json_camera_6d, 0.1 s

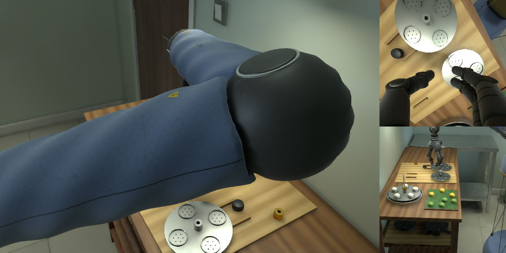R 4 114 897, -6 81 58, -97 -17 14, 38, tips 0 -31 176, 15 30 178, -15 30 178. Base. Camera 710, 3 -82 -57
{"arm": {"position": [0.004, 0.114, 0.897], "rotation": [-0.218, 0.561, -0.798, -0.974, -0.175, 0.143], "gripper": 0.038, "thumb": [0.000, -0.031, 0.176], "index": [0.015, 0.030, 0.178], "middle": [-0.015, 0.030, 0.178]}, "base": [0.000, 0.000, 0.000]}

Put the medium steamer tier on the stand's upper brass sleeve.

{"arm": {"position": [0.012, 0.153, 0.860], "rotation": [-0.219, 0.554, -0.803, -0.974, -0.174, 0.145], "gripper": 0.038, "thumb": [0.000, -0.030, 0.176], "index": [0.015, 0.030, 0.178], "middle": [-0.015, 0.029, 0.178]}, "base": [0.000, 0.000, 0.000]}
